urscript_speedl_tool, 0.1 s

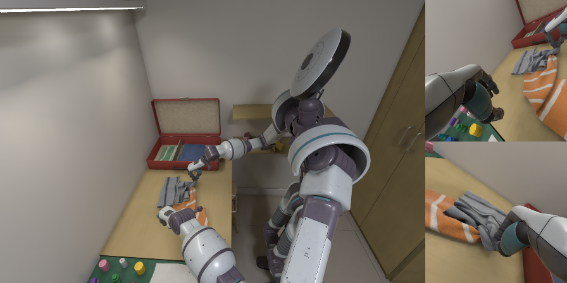R -181 993 1012, -8 100 1, -99 -8 9, 0, tips 20 50 153, 26 62 154, 6 59 154. L -255 878 580, -13 98 11, 76 17 -63, 40, tips 21 -28 153, 30 -88 154, 6 -88 154. Base. Camera 1056, -3 56 83, 100 6 0

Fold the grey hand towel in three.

speedl(in_tool([0.000, 0.000, 0.000, 0.00, 0.00, 0.00]), a=5) # right
rq_move(255) # right
set_thumb([0.000, 0.000, 0.000]) # right
set_index([0.000, 0.000, 0.000]) # right
set_middle([0.000, 0.000, 0.000]) # right
speedl(in_tool([0.072, -0.037, 0.017, -0.10, 0.12, -0.11]), a=5) # left
rq_move(185) # left
set_thumb([0.000, 0.000, 0.000]) # left
set_index([0.000, 0.000, 0.000]) # left
set_middle([0.000, 0.000, 0.000]) # left
set_base([0.000, 0.000, 0.00])
